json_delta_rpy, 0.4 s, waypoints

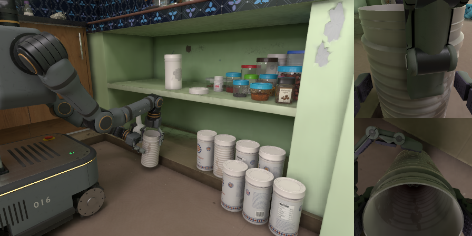R 565 -100 164, 0 16 -99, 42 -90 -14, 92. L 565 -94 127, 26 -93 -28, -97 -26 -4, 106. Camera -163 -921 599, 72 63 -27, 66 -75 0

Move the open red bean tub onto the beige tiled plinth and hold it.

{"right": {"position": {"x": -0.1, "y": -0.2, "z": 0.4}, "grip": 0.78}, "left": {"position": {"x": 1.7, "y": -7.9, "z": -2.5}, "rotation": {"roll": 0.1, "pitch": 0.1, "yaw": 0.1}, "grip": 0.62}}
